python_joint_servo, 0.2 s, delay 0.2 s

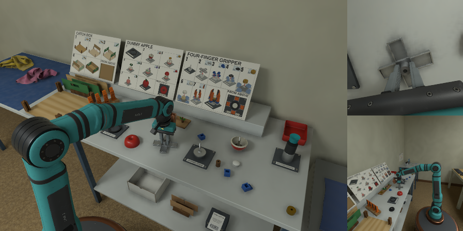R joints -60 4 110 0 66 -20, 361 529 26, 0 0 -100, -99 17 0, 21. Base. Camera 563 -353 891, -13 78 -61, 99 15 -3
arm.servo_j([-1.056, 0.068, 1.915, -0.004, 1.157, -0.343])
arm.gripper.move(0.021)
base.move(0.000, 0.000, 0.000)

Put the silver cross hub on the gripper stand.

arm.servo_j([-1.056, 0.060, 1.893, -0.004, 1.188, -0.343])
arm.gripper.move(0.000)
